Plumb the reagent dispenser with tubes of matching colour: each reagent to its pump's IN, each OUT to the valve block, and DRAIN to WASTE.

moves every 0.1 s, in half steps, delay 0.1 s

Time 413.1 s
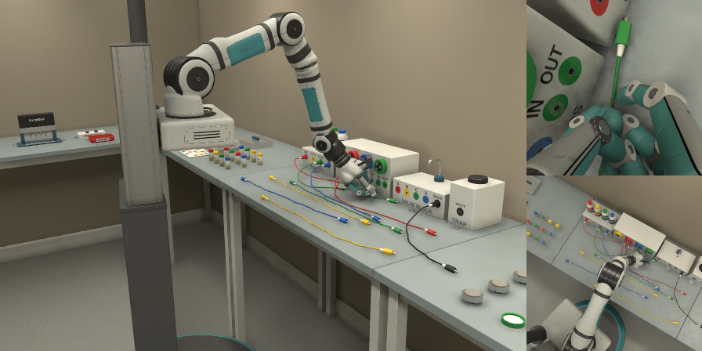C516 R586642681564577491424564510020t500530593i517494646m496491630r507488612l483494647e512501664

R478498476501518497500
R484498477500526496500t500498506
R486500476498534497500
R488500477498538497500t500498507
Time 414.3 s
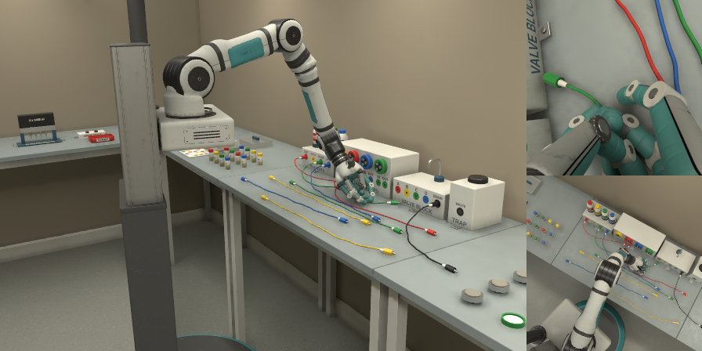C516 R578643666542576450451566558020t500530593i517494646m496491630r507487612l482494647e512506669

R496498489501520502500
R497498490501514502500t500498507
R499498494501508502500
hold
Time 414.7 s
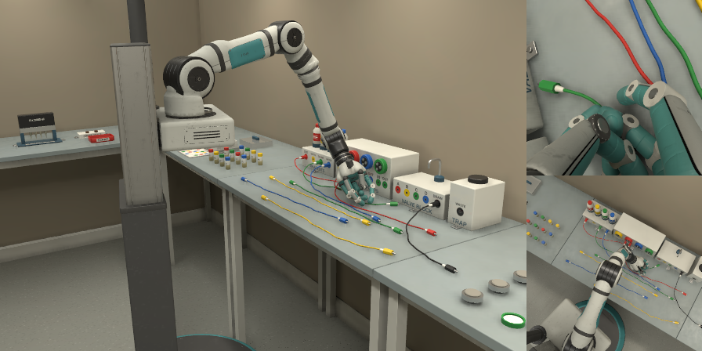C516 R578642665535577446457564563020t500530594i517494646m496491629r507487611l482494647e512507668

hold
hold
Rt500498506
Rt500498505
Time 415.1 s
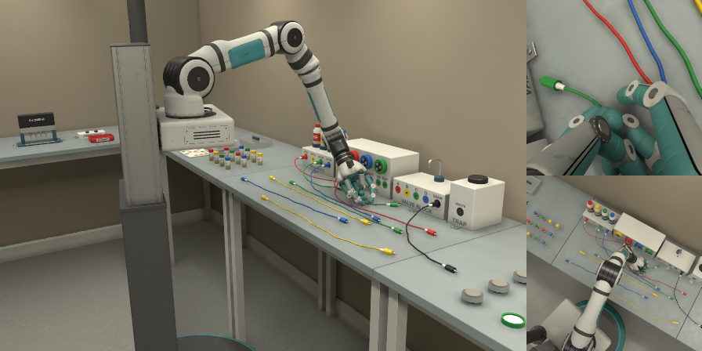C516 R578642665535577446457564563020t500530593i517494646m496491630r507487612l482494647e513507668

hold
Rt500498506
hold
Rt500498507
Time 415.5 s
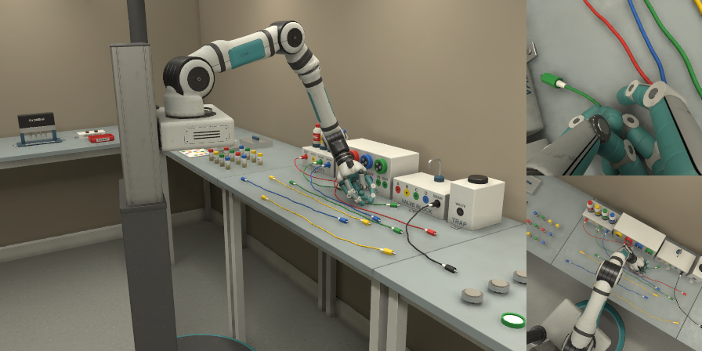C516 R578642665535577446457564563020t500530594i517494646m496491629r507487612l482494647e513507668

hold
Rm492492484r506496483
R501498497499496498500
R502494496499490498500
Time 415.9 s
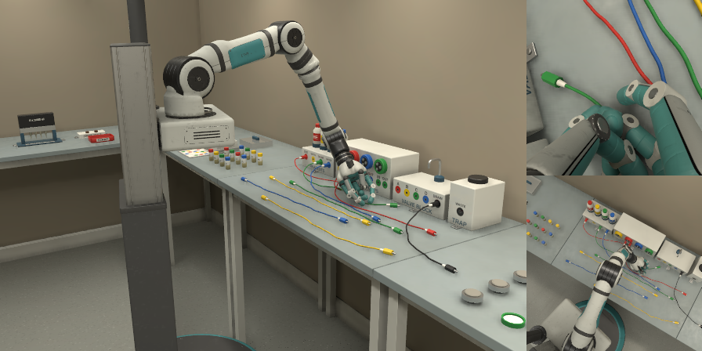C516 R578642665537576446456565562021t500530592i517494646m496490628r507487610l483494647e513507668

R506490494499482498500m491492484r505496483
R511488491498474497500
R516488488498468497500
R519488489499466498500
